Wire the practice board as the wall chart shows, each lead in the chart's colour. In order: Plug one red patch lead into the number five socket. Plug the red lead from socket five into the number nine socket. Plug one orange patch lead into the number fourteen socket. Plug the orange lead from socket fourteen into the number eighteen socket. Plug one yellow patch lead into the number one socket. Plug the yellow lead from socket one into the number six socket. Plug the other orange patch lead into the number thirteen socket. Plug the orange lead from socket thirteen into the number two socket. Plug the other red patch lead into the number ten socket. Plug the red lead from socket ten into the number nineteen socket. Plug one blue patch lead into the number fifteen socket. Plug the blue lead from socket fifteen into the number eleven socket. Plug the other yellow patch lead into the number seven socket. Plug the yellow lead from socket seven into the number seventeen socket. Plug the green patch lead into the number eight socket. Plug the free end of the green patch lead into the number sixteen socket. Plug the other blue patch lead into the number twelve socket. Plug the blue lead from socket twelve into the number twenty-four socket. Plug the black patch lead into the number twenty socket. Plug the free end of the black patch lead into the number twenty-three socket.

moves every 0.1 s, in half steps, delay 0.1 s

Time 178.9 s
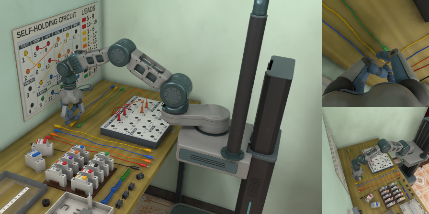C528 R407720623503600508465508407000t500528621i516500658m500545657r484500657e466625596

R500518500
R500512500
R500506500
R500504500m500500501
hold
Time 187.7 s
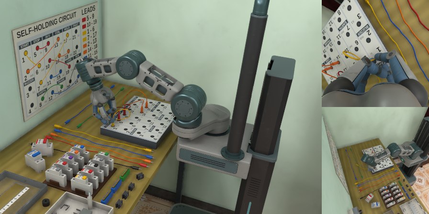C528 R455709607541591492411542518000t500528621i510500656m500541657r490500656e477629575

hold
hold
R501502498
R498496499
R498496499
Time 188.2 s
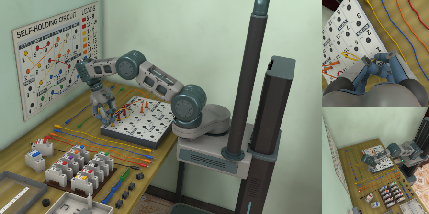C528 R455709608542591492411542518000t500528621i510500656m500541657r490500656e477629575

hold
hold
Ri508500500m500504500r492500500
hold
Ri508500500r492500500
Ri508500500m500502500r492500500
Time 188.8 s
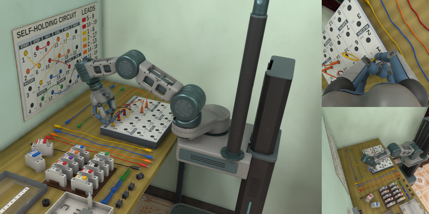C528 R455709607542591492411542518000t500528621i515500656m500544658r484500656e477628575

Ri506500501
Ri503500501r498500501
hold
Ri499500501
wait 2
R502480501500500506500
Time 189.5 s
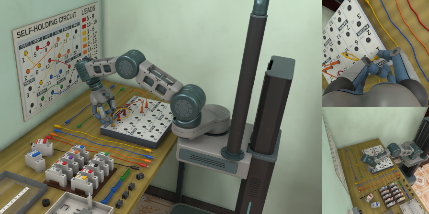C528 R455709607542591492411542518000t500528621i520500657m500545658r479500657e477628575

R502458501502500515500
R504428501505504526500
R502410509509514536500
R495414528513530539500
R483432547512544534500
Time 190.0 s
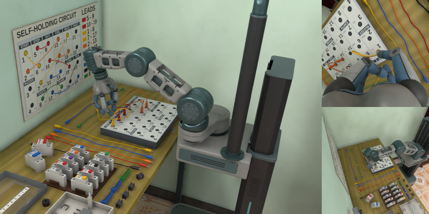C528 R454693609520598495406521526000t500528621i520500657m500545658r479500657e492624570

R468460572512558526500
R457482592510566517500
R449496605508570510500
R446500612505568505500
R444506616501560502500
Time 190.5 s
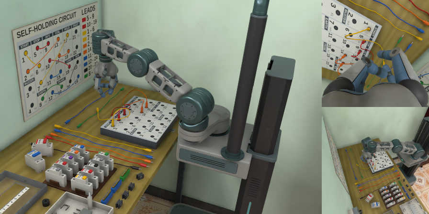C528 R444685631501600500433501574000t500528621i520500657m500545658r479500657e483628586

R447512614499550502500
R451532605499536502500
R457552592501524502500
R464574573501514502500
R474586553
